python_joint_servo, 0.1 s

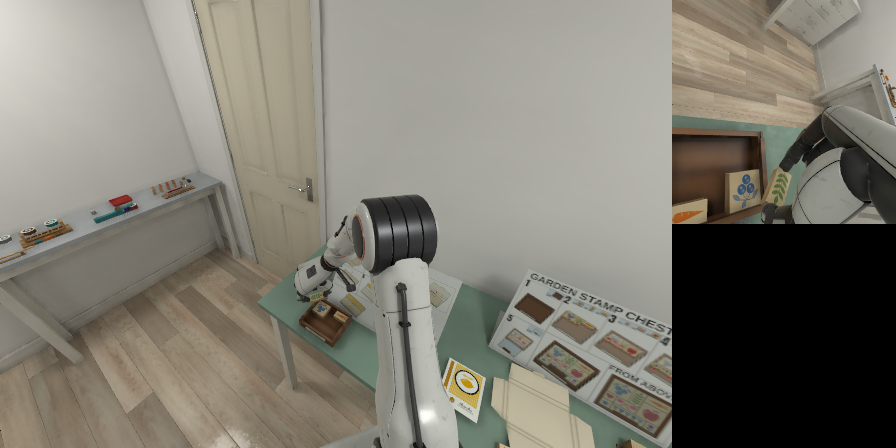R joints 7 29 109 -120 -46 55, 625 26 90, 27 -18 -95, 6 98 -17, 30, tips 21 31 176, 22 101 178, 9 64 89, -14 60 80, -31 60 72. Torso joints 581. Base. Camera 26 131 845, 78 -24 -57, -29 -96 0
arm.servo_j([0.119, 0.501, 1.901, -2.089, -0.810, 0.961])
arm.gripper.move(0.030)
arm.move_thumb(0.021, 0.031, 0.176)
arm.move_index(0.022, 0.101, 0.178)
arm.move_middle(0.009, 0.064, 0.089)
arm.move_ring(-0.014, 0.060, 0.080)
arm.move_little(-0.031, 0.060, 0.072)
torso.move(0.581)
base.move(0.000, 0.000, 0.000)

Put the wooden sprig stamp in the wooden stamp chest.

arm.servo_j([0.106, 0.540, 1.813, -2.283, -1.029, 1.010])
arm.gripper.move(0.015)
arm.move_thumb(0.022, 0.041, 0.175)
arm.move_index(0.023, 0.092, 0.176)
arm.move_ring(-0.014, 0.060, 0.079)
arm.move_little(-0.030, 0.059, 0.072)
